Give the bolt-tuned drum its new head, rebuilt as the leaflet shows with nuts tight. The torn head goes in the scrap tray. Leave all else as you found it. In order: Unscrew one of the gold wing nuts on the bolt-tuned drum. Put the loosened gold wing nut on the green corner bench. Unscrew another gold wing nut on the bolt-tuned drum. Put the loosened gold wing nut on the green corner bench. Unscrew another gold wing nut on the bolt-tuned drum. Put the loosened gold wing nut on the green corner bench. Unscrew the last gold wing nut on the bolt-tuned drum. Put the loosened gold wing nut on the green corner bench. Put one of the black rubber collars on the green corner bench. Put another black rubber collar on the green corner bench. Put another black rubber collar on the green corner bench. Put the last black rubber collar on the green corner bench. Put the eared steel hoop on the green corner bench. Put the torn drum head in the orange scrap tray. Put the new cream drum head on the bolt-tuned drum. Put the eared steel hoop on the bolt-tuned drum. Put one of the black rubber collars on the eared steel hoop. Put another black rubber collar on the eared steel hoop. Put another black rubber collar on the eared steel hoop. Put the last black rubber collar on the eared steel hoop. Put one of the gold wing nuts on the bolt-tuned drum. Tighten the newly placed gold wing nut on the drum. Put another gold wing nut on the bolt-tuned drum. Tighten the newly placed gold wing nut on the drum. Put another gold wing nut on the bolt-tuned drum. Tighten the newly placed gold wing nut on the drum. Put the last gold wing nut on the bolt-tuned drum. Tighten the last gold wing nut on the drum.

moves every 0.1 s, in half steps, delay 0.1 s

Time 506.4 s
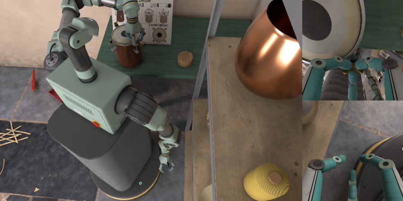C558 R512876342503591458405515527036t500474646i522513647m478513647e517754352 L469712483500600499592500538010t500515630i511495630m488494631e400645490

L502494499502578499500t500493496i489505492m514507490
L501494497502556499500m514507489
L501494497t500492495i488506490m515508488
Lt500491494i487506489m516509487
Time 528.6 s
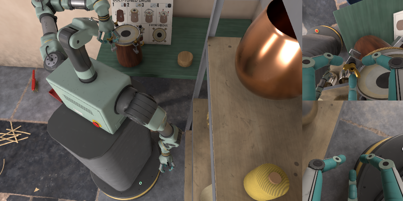C558 R512876342503591458405515527036t500474646i522513647m478513647e517754352 L432712488500600499466501594043t500530633i526485632m474485633e362652487

L500496496500354500500
L499498498500354500500
L499498498500362500500e499516503
L499498498500402500500
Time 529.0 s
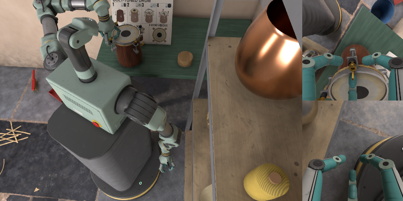C558 R512876342503591458405515527036t500474646i522513647m478513647e517754352 L432712488500600500406501534043t500530633i526485632m474485633e362655487

L499496498500450500500
hold
hold
hold
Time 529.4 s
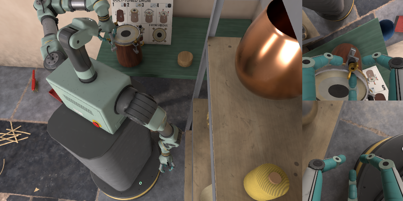C558 R512876342503591458405515527036t500474646i522513647m478513647e518754352 L432712488501600500400501502043t500530633i526485632m474485633e361656487

L502494499500500500500t500490500i493504500m507504500
L502492499t500486500i490506500m510506500
L502492499500498500500i490506500m510506500
L501496497500506500500t500491500i490506500m509505500
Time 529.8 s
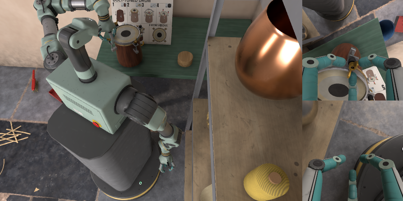C558 R512876342503591458405515527036t500474646i522513647m478513647e518754352 L432711488501600499400501502023t500518633i518490633m482490633e362655487

L501498497500546500500t500501499i497502498m504502498
L501498497500596500500t500498496i493504494m508504494
L501496497500632500500t500497495i493504493m509504493
L502496495500646500500t500497497i494503496m507503495
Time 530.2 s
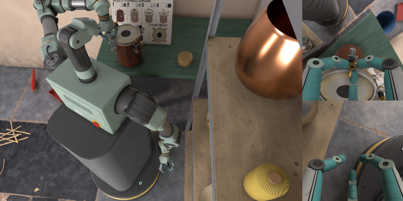C558 R512876342503591458405515527036t500474646i522513647m478513647e518754352 L432712488500600499411501545013t500515630i513492630m488495630e362654487

L502496495502648499500t500498499i493504496m506502496
L500496494502648499500t500497499i492505495m508502495e505474496
L498494494502648499500t500496498i491506493m509502494
L499496496500648500500t500495497i490506492m510503493
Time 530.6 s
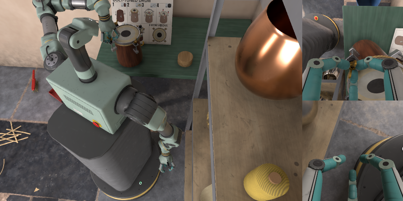C558 R512876342503591458405515527036t500474646i522513647m478513647e518754352 L432712488500600500478500598012t500514629i512492630m488496630e362650487

L499496496500648500500
L499496496500648500500t500493497i488507492m513504492
L499494496500648500500i488508492
L499494496500648500500
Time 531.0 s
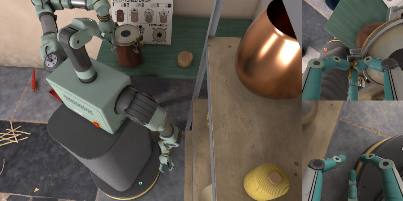C558 R512876342503591458405515527036t500474646i522513647m478513647e518754352 L432712487499600500562500578011t500513630i512492631m488496631e363647486

L497496497500648500500e500480496
L497496497500648500500m513504491
L497496499500650500500
L497496499500648500500
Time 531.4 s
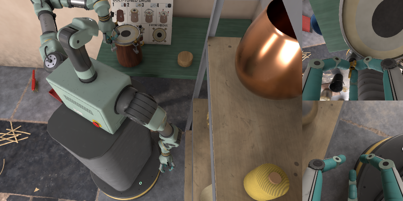C558 R512876342503591458405515527036t500474646i522513647m478513647e517754352 L432712487499600500600501500010t500513630i512492631m488496631e363644485

L498496501499648498500
L498496501499648498500
L498496501500648500500e502482495
L500496500500648500500
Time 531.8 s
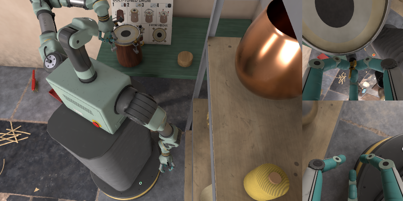C558 R512876342503591458405515527036t500474646i522513647m478513647e517754352 L432712487500600500563500422010t500513630i512492631m489496631e362642484

L501498502500648500500
L501498502500648500500
L503498501500648500500i488509491m513502491
L502498499500640500500
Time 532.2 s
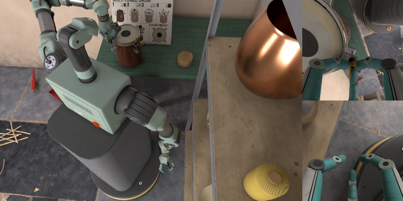C558 R512876342503591458405515527036t500474646i522513647m478513647e517754352 L432712488500600500479500402010t500513630i512492631m489496631e362640484

L502496499500600500500
hold
hold
L501496497500502500500
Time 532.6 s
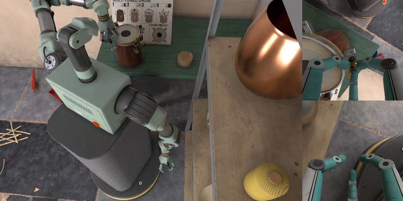C558 R512876342503591458405515527036t500474646i522513647m478513647e517754352 L432712488500600500440500420010t500513630i512492631m489496631e363639483

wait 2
L501496497500498500500t500495498i491507494m510502493
L503496497500494500500t500498499i497502498m504501498
L502498495500492500500t500501500i501500500m499500500
L502498495502482499500t500502500i502499500m498499500
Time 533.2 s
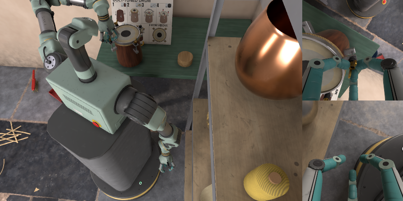C558 R512876342503591458405515527036t500474646i522513647m478513647e517754352 L432712488501600499441500419011t500513631i513493631m489496631e363639484

L502498495502446499500t500503500i503498500m497498500e504498500
L502498495500402500500t500504500i504498500m497497500
L500496496500372500500t500514501i510494500m487490500
L500498496500360500500t500518503i510494501m488491501
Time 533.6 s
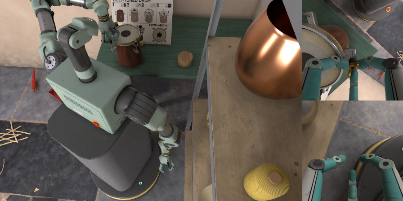C558 R512876342503591458405515527036t500474646i522513647m478513647e517754352 L432712488501600500474500403019t500518631i516491632m485494631e363640484

L501496497500358500500t500517503
L499498498500356500500t500507501
L499498498500358500500t500498499e501510504
L499498498500358500500t500495499i501500500m500499500
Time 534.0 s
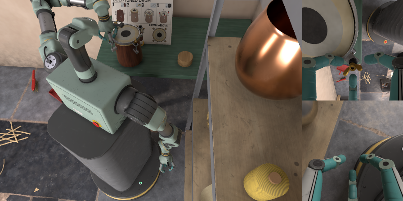C558 R512876342503591458405515527036t500474646i522513647m478513647e517754352 L432712488500600501556500417046t500535633i525485632m474486632e362642484

L500498496500358500500i501500500
L500496496500358500500
L499498496500358500500
L499498498500358500500
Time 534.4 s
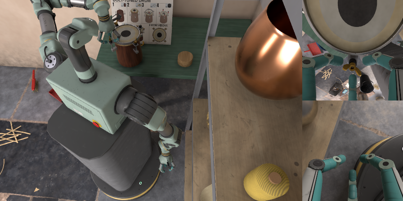C558 R512876342503591458405515527036t500474646i522513647m478513647e518754352 L432711487500600500599500488044t500530633i526485632m474485632e362645485

L499498498500356500500e504512505
L499496498500356500500
L499496498500358500500
L499498498500358500500
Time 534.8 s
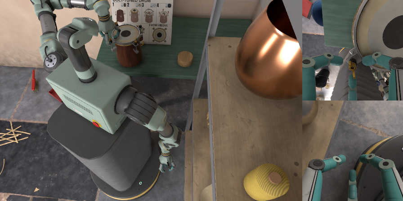C558 R512876342503591458405515527036t500474646i522513647m478513647e517754352 L432711488500600500574500568044t500530633i526485632m474485632e362647486

L501498497500358500500
L501498497500358500500e501514504
L501498497500358500500
L499498498500366500500
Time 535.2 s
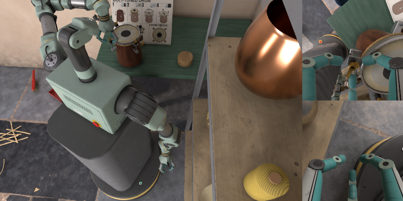C558 R512876342503591458405515527036t500474646i522513647m478513647e517754352 L432712488500600500497500600044t500530633i526485632m474485632e362650486

L499496498500404500500
hold
hold
hold
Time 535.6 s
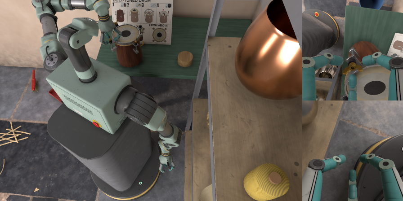C558 R512876342503591458405515527036t500474646i522513647m478513647e518754352 L432711488500600500447500585044t500530633i526485632m474485632e362652487

hold
L500498494500488500500t500494500i493504500m507504500
L498496494500476500500t500490500i490506500m510506500
L498496494500466500500t500487500i490506500m510506500
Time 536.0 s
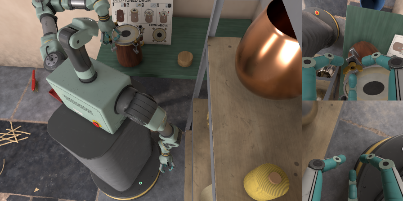C558 R512876342503591458405515527036t500474646i522513647m478513647e518754352 L432711487500600499442500582033t500525633i521488633m479488633e362652487

L499496496500472500500t500490500i490505500m509505500
L499498496500522500500t500492500i495502500m504502500
L499498498500578500500t500499500i496502500m504502500
L499498498500622500500t500498500
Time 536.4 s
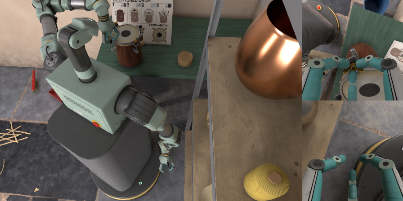C558 R512876342503591458405515527036t500474646i522513647m478513647e518754352 L431711487500600499447501585015t500516633i513492633m486492633e361652487

L499498498500636500500t500499498i497502498m503502498e508480497
L502498499500638500500t500495496i492505494m508505494
L500498500502638499500t500491493i488507490m513507490
L502496499502638499500m513508490
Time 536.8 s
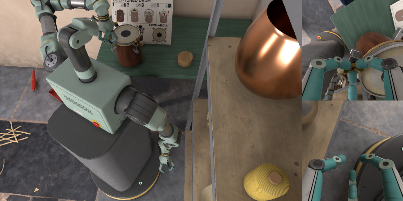C558 R512876342503591458405515527036t500474646i522513647m478513647e518754352 L431712487499600499526501596010t500515631i510495631m488493632e362649486

L502496499502638499500t500491494i488506491m514508490
L502496499500638500500t500492495e508478497
L504496499500638500500i489506492m513507491
L503494497502638499500t500492496
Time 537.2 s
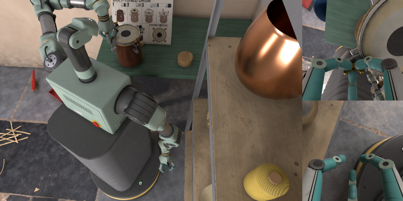C558 R512876342503591458405515527036t500474646i522513647m478513647e517754352 L431712488500600499589501545010t500514631i509495631m488493632e362646485

L503496497502638499500t500493496i490505493m512507492
L503496497502638499500t500494496i491505493m511507492
L502496495500638500500t500495496i492504494m510506493
L502496495500638500500t500495497i493504495m509506494
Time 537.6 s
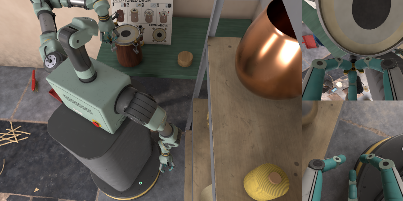C558 R512876342503591458405515527036t500474646i522513647m478513647e517754352 L432712488500600500594500465010t500514631i509495631m488493632e362644485

L502496495500638500500t500496497m509505494
L502496495502638499500i493503495e507482495
L502496493502638499500
L500496494500638500500t500496498m508505495
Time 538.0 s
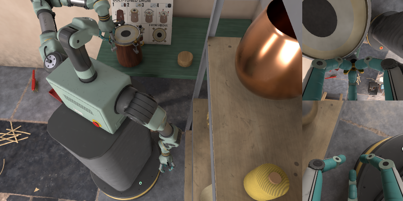C558 R512876342503591458405515527036t500474646i522513647m478513647e518754352 L432712488500600501537500407010t500514631i509495631m488493632e363641484

L500496494500638500500
L500496494500638500500
L500496494500630500500
L498496494500592500500i494503496
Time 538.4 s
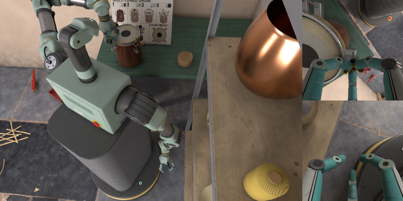C558 R512876342503591458405515527036t500474646i522513647m478513647e518754352 L433712488500600500457500410010t500514632i509494631m488493632e363639484

L499496496
L499496496500514500500i495503496
Lt500497498m507505495
Lm507504495
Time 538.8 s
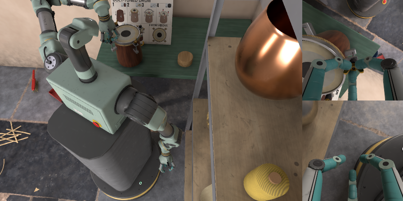C558 R512876342503591458405515527036t500474646i522513647m478513647e518754352 L433712487500600500439500421010t500514632i509494631m488493632e363639484

Lt500498498i496502497m505503496
L497498497500496500500t500499499i499501499m502501499
L497498497500494500500t500501500i501500500m499500500
L495498498500492500500t500502500i502499500m498499500
L496498500500484500500t500504500i503498500m497499500
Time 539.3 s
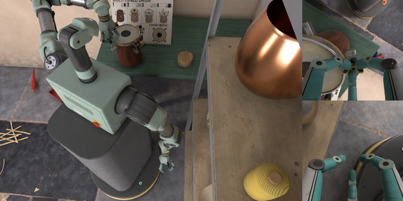C558 R512876342503591458405515527036t500474646i522513647m478513647e518754352 L432712487500600500441500419013t500515632i511494632m486491633e363639484

L496498500500446500500t500505500i504498500m496498500e500500500
L497498499500404500500t500513502i513492500m490495500
L499496498502372499500t500512501i517490500m489494500
L502496499502362499500i516489500
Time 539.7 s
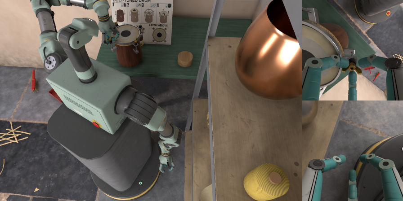C558 R512876342503591458405515527036t500474646i522513647m478513647e518754352 L432712487500600500483500401035t500527633i522489632m478487633e363640484

L500498500500360500500i511491500
L499498498500360500500i501499501
L499498496500360500500i496502501e500510504
L499496496502360499500
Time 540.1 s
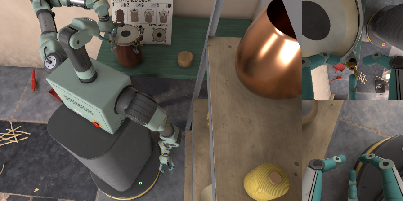C558 R512876342503591458405515527036t500474646i522513647m478513647e518754352 L432712487500600500563500422047t500530633i530483633m474485633e363642484

L501496497502360499500i496502500
L501498497500360500500
L501498497500358500500i499501500
L499498498500358500500
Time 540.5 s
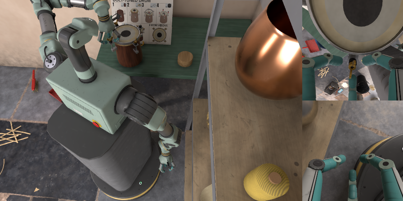C558 R512876342503591458405515527036t500474646i522513647m478513647e517754352 L432712487500600500600500496044t500530633i526485633m474485633e362644485

L499498498500360500500e501510504
L499498496500360500500
L499496498500360500500
L501498497500360500500
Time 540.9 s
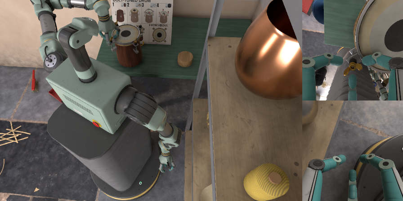C558 R512876342503591458405515527036t500474646i522513647m478513647e517754352 L432712487499600500569501572044t500530633i526485633m474485633e362647486

L501498497500360500500
L499498498500360500500
L499496498501360502500
L499496498501366502500e501512504
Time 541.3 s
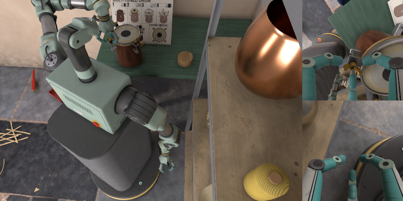C558 R512876342503591458405515527036t500474646i522513647m478513647e517754352 L432712488500600500492500600044t500530633i526485633m474485633e362650486

L501498497500406500500
L501498497500452500500
hold
hold
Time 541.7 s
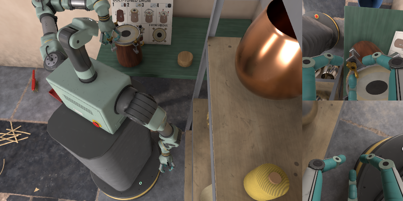C558 R512876342503591458405515527036t500474646i522513647m478513647e517754352 L432712487500600499452501588044t500530633i526485633m474485633e362651487

hold
L500496496502498499500t500490500i493504500m507504500
L502494493t500486500i490506500m510506500
L502494493502496499500i489506500m510506500
L500496496500504500500t500491500i490506500m510506500
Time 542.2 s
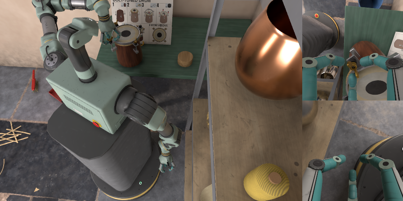C558 R512876342503591458405515527036t500474646i522513647m478513647e517754352 L432711487500600500451500587027t500520633i519489633m480489633e362651487

L499498496500546500500t500501499i496502498m504502498
L499498496500594500500t500498496i494503494m506503494
L497498497500630500500t500495494i491505491m509505491
L497498497500640500500t500493495i491507492m509505493
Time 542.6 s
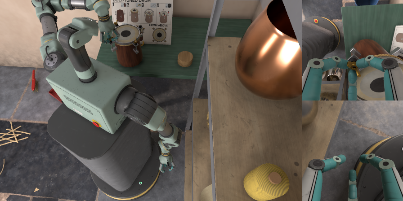C558 R512876342503591458405515527036t500474646i522513647m478513647e517754352 L432711487500600500482500598014t500517631i512491630m488493629e362650486

L496496500500642500500t500491496i491508494m508505496
L496496500500642500500t500491496i493507496m508505496e498478494
L496498501500644500500m509505495
L498498501500644500500
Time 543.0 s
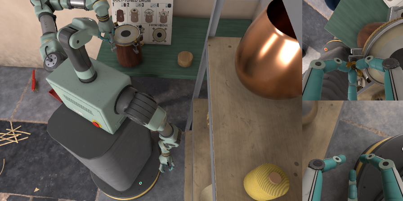C558 R512876342503591458405515527036t500474646i522513647m478513647e517754352 L431711487500600500562500578010t500516631i508492629m490494629e361647485

L499500503500644500500t500491494
L499500503500644500500m509506493
L501500502500644500500
L501500502500644500500
